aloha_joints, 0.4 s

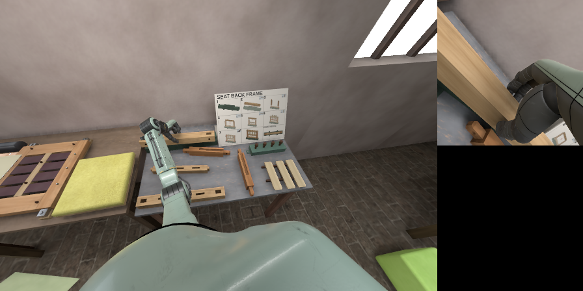R joints 12 38 75 -31 -81 11, 749 -257 158, -17 -32 -93, 83 -56 5, 47, tips 20 23 149, 31 89 150, 8 89 150, -14 51 67. Torso joints 668. Base. Head -40 50. Camera 90 -50 833, 49 -41 -77, -64 -77 0
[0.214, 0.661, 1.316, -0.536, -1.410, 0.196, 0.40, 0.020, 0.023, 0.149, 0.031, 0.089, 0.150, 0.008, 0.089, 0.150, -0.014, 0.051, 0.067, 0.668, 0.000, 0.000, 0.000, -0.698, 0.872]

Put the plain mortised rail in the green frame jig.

[0.274, 0.752, 1.073, -0.454, -1.193, 0.189, 0.27, 0.021, 0.048, 0.144, 0.030, 0.076, 0.148, 0.008, 0.077, 0.146, -0.014, 0.051, 0.067, 0.669, 0.000, 0.000, 0.000, -0.696, 0.872]
